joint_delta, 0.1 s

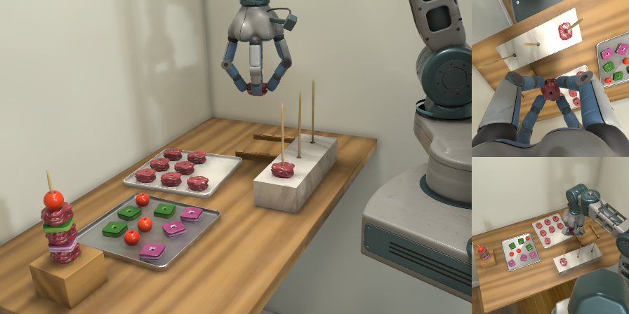R joints 48 -83 10 90 2 79 -9, 480 86 216, 1 0 -100, 74 67 1, 39, tips 0 -28 157, 29 0 157, 0 29 157, -27 0 157. Torso joints 511. Base. Camera -252 828 507, 68 -62 -40, -69 -72 -5

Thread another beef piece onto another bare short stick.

R518500439506462560539485t500505498i494500498m500493497r506500498 B500500500
